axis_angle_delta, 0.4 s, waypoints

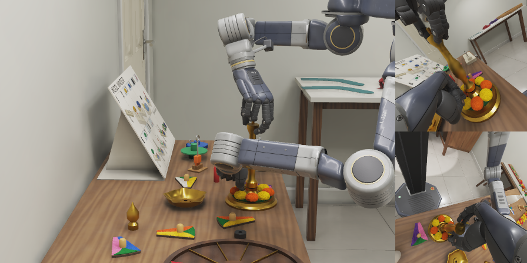R 377 -23 982, 12 -21 -97, -48 85 -24, 34, tips 15 22 125, 23 71 126, 6 71 126, -10 40 66, -21 40 59. L 409 -8 826, -19 -34 -92, 13 92 -37, 0, tips 21 -44 80, 17 -48 125, 6 -44 74, -10 -40 66, -22 -39 60. Base. Camera 716 1360 1330, -14 -96 -25, -99 14 0

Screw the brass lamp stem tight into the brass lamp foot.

right position: 0.1 0.0 0.0; rotation: 0.00 0.00 1.00 54.6; gripper: 3.5; thumb: 0.0 -0.1 0.0; index: 0.1 0.0 0.0; middle: 0.0 0.0 0.0; ring: 0.0 0.0 -0.1; little: 0.0 0.0 0.1
left position: -0.1 0.1 -0.9; rotation: 0.91 0.41 0.10 0.7; thumb: 0.0 0.0 0.0; index: -0.2 -0.5 0.1; middle: 0.0 0.0 0.0; ring: 0.0 0.0 0.1; little: 0.0 0.1 0.0
base: 0.0 0.0 0.0
